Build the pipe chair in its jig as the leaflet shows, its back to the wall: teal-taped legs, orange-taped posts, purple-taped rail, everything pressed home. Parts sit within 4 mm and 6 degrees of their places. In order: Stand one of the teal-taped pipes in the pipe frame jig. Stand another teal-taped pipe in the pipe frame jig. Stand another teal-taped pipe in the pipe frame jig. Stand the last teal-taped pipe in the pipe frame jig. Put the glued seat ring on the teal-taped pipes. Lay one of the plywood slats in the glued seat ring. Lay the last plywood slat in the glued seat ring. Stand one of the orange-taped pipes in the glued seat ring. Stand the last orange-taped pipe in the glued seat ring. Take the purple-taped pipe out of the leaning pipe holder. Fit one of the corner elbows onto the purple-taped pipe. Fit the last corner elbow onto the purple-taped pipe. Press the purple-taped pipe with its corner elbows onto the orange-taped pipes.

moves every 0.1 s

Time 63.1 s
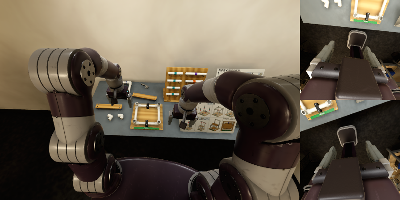C552 R538644324499600500599501487094e548538275 L460640352500600500599500488094e459541297

R500499499 L500499499
R500496499 L500496499
R500489499e500491499 L500489499e500491499
R500481499e500482499 L500481498e500482499
R500477498e500478500 L500476498e500477500
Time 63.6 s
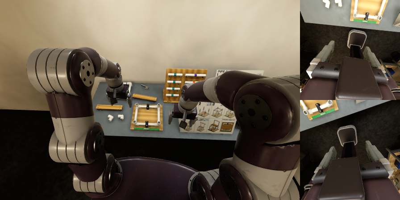C552 R538643324499600500599501487094e548539274 L460639351500600500599500488094e459541296

R500477498e500478500 L500477499e500478500
R500481499e500479502 L501481499e500480502
R500489499e500486503 L501489499e500486502
hold
hold
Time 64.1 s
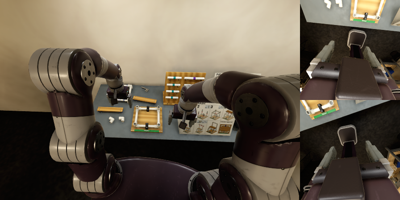C552 R538645324499600500599501487094e548538275 L461641352500600500599500488094e459541297

hold
hold
R501500500501499500460 L499499499501501500500
R501505507502495500460 L495501501504503500500
R501512515504491500460 L491504504508506500500
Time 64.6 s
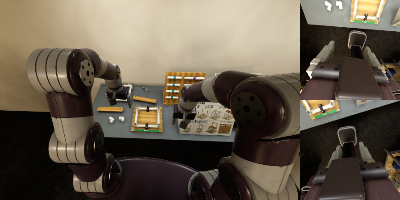C552 R538646327499600502600501492049e547539276 L459641352500600504599501485094e459540297

R501518522505487500481 L487506507512510501500
R501521525505483500500 L483506509514512503500
R502522526506482500500 L480505509515512504500
R502522526506482499500 L478503510515511505500
R502521527507482498500 L478500510516510506500
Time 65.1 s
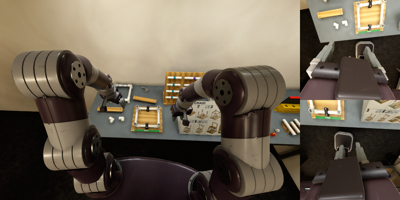C552 R539658340498599510598499522036e546545290 L449644358498596529593513466094e456540293

R502520529509482498500 L479496513517509507500
R501517531511484498500 L482490518518506507500
R500512534512486498500 L486485524518503506500
R499504536515490499500 L487482525519502506500
R498496538518493500500 L486479525519502507500
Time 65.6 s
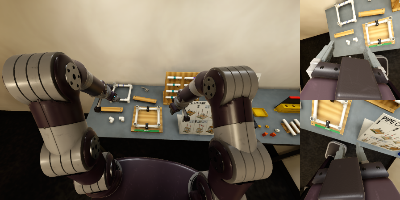C552 R539664358497595531589489544036e546552299 L441638369490580559587535466094e454539291

R498491537520495501500 L486477522519502507500
R497488536520496501500e501502503 L487475520519501507500e499503495
R497486536520496500500e500506503 L487472518520501507500e500503497
R498484535520496500500 L487472516519501508500
R499481533520497500500 L491475512517503507500
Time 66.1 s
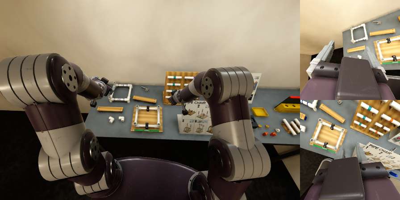C552 R538657378493579561586474544036e546554302 L434624380483555582580556479094e453539289

R498479531520497499500 L496483505513506505500
R498477529520497499500 L506500492504510501500
R499476527520497498500 L514516480496514497500
R501476526519497497500 L518526472491515495500
R504479524518498495500 L517529468488514494500
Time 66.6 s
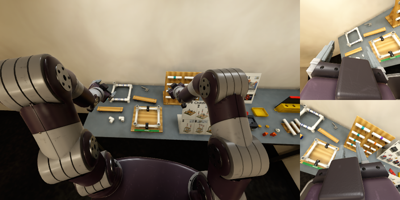C552 R537646393492555583582456537036e546557304 L439630372502556583576553462094e450540289

R512491519512499490500 L515530465486513494500
R520504514506501485500 L513531462485512493500
R524511510502502482500 L511530459484511494500
R525514508500503481500 L510528456483511494500
R525514506499503481500 L510525454484510493500
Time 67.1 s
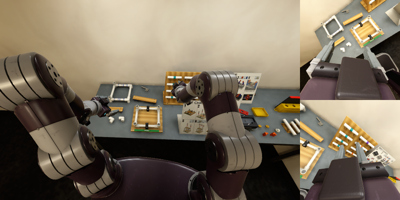C552 R548649400508549587566432531036e547563310 L445645352525574562569531435094e445540289

R525513506498503481500 L511521454485510491500
R524511506498502481500 L513516456485510490500
R524510506499502481500 L514512458486509490500
R523506508501502481500 L512508465489508491500
R521502511502502481500 L509505474492506493500
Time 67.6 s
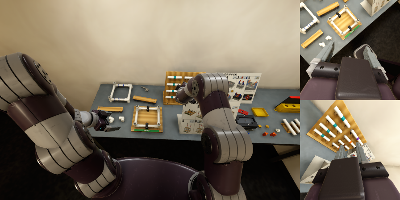C552 R560655405527544586541414531036e547571316 L451652331546579539561503421094e438541290

R520500512503501481500 L504503486
R519499511503501481500 L502501494498501499500
R520500509502502481500 L501500498
R518500507500503482500
R515500505500502485500
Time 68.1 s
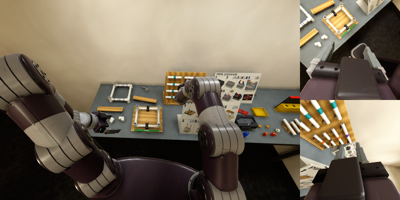C552 R570655410542531585511405529036e547579322 L452653329549580536560500420094e437541291

R510500503500501489500
R506500501500501494500
hold
hold
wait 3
R501498498 L501499498
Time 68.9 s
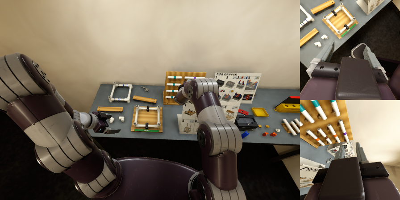C552 R572655411545528585504404529036e547582323 L452653329549580536560500420094e437541291

L501498498
hold
hold
hold
B504500502
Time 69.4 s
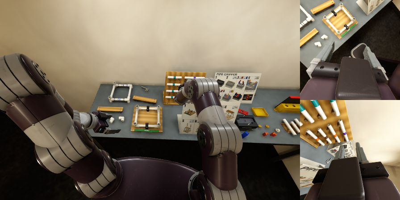C552 R572655411545528585504404529036e548582323 L452653329549580536560500420094e437541291

B514501506
B528503512
B540504517
B548505520
B549505521
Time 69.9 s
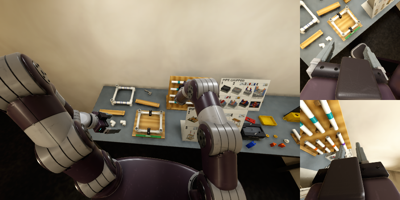C552 R572655412545527585504404529036e547582324 L452652330549580536560500420094e437541292

B544504519
B533503515
B519502508
hold
hold
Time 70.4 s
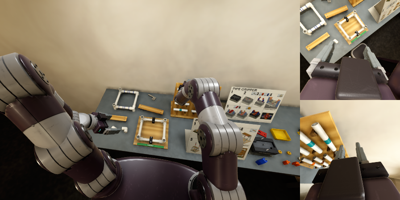C552 R572655409545528585504404529036e547581321 L452653327549580536560500420094e437541288

hold
hold
hold
hold
hold
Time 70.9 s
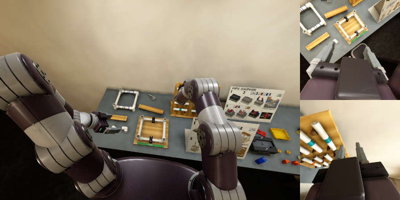C552 R572656411545528585504404529036e548582323 L452653329549580536560500420094e437541290

hold
hold
hold
R500512500
R500525500
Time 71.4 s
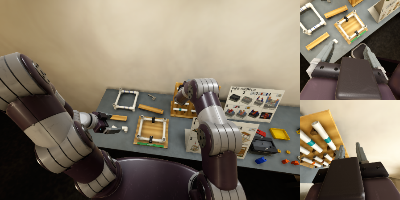C552 R572657411545527585504404529036e547583324 L452653329549580536560500420094e437541291

R500536500
R499539500
R499534499
R500524498
R500512498
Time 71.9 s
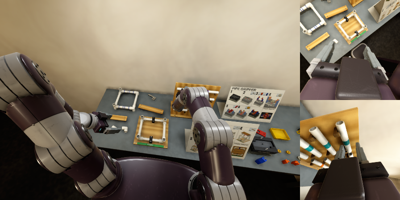C552 R571675411545527585504404529036e547598328 L452653329549580536560500420094e437541290

hold
hold
hold
hold
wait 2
R504502505
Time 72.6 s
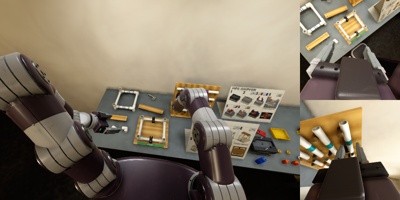C552 R571676412545527585504404529036e547599328 L452653329549580536560500420094e437541291

R506505512
R506506513500500499500
R504504510
R502501505500500500500
hold
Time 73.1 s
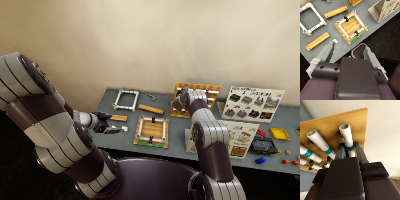C552 R573678417546527585503404529036e548605330 L452653329549580536560500420094e437541290

R500498499
R500499499500500500464
hold
R501499499
hold
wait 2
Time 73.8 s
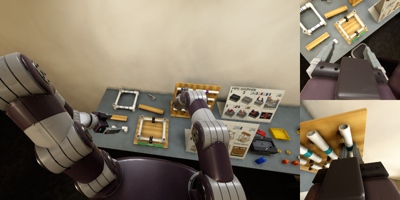C552 R573678417546527585503404529020e548605330 L452653329549580536560500420094e437541291

R499490488
R493482477500500502500
R477486473500499508500
R460495474500499514500
R452504478500498518500
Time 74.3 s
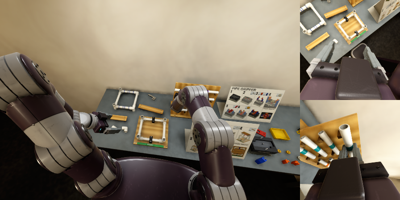C552 R566674409542531585510405529020e543593326 L452653329549580536560500420094e437541291

R451510482500498519500
R453515486500498520500
R455516488500497520500
R457517489500497520500
R459518490500497520500
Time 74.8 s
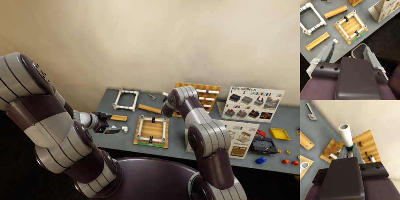C552 R540681400525543587544415529020e532593323 L452653329549580536560500420094e437541291

R460519491500497520500
R461520491500497520500
R462520491500497520500
R463520492500497520500
R464520492500497520500
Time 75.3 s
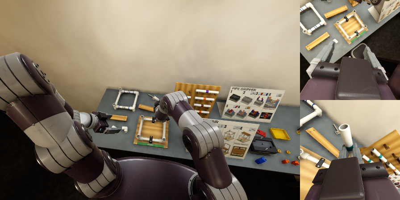C552 R519692397505548588570436531020e526600322 L452653329549580536560500420094e437541291

R465519492500497520500
R466518492500496520500
R467517492500496520500
R467516491500497520500
R467515491500497520500
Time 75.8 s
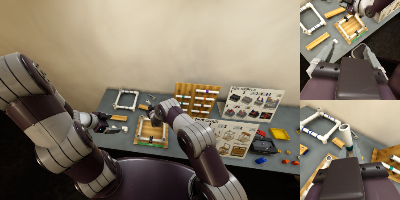C552 R501701393484545588587464535020e521610320 L452653329549580536560500420094e437541291

R467515491500497521500
R469514491500497520500
R470516491501497519500
R473519491501497518500
R482522493500498512500
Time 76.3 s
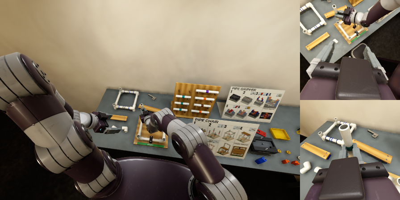C552 R485710390466536587592496538020e517625317 L452653329549580536560500420094e438541291

R492523496500499505500
R499515498
hold
hold
hold
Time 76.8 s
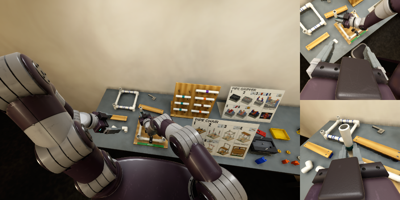C552 R483717389463534587592500539020e517633316 L452653329549580536560500420094e438541291

hold
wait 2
R503501499500500501500
R505503498501500502500
R504506498
R502509499
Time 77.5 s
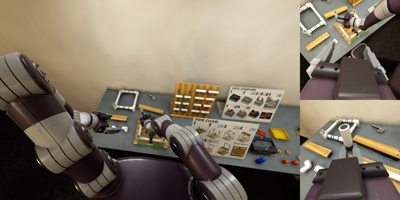C552 R484719389463533587592501539020e518635316 L452653329549580536560500420094e438541291

R501510499
R501511499
R500512498
R500513499
R500509499
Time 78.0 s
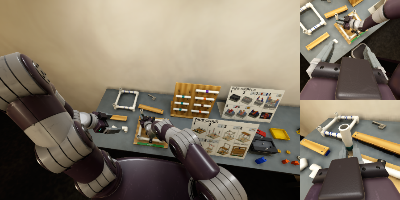C552 R484725389463533587592501539020e518643314 L452653329549580536560500420094e437541291

R500506499
R500506499
hold
hold
R500502499
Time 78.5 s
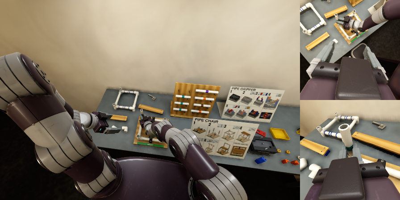C552 R484726389463532587592500539020e518644315 L452653329549580536560500420094e437541292

R500499499
R500498498
hold
hold
R500498499499499500516
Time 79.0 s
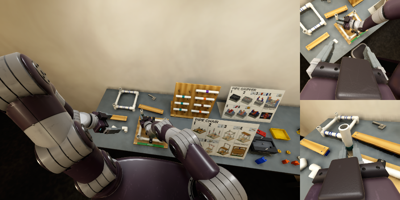C552 R484725389463533587592500539020e518643314 L452652329549580536560500420094e437541290

hold
hold
hold
R502498497
R509496486500501500500
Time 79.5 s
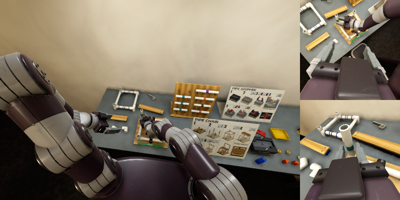C552 R484725388463533587592501539036e518642314 L452653329549580536560500420094e438541291

R516492477501501498500
R525485485501502491500
R533478499500502484500
R536475508499503481500
R537475510499503481500
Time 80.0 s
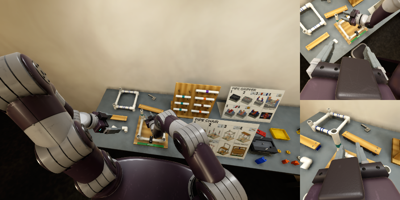C552 R497717384473540587591483537036e521627318 L452653329549579536560500420094e437541291

R537475510500503481500
R537474509500503481500
R537474509499504480500
R537473509499504480500
R537473510500503480500
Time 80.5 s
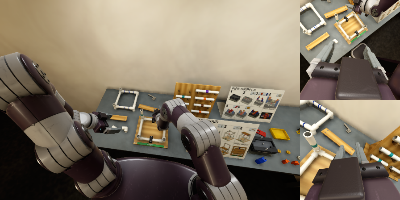C552 R518702390495548588580450533036e527609321 L452653329549579536560500420094e437541291

R537473510500503480500
R537473509499504480500
R537473509499504481500
R537473509500503481500
R538472509500503480500
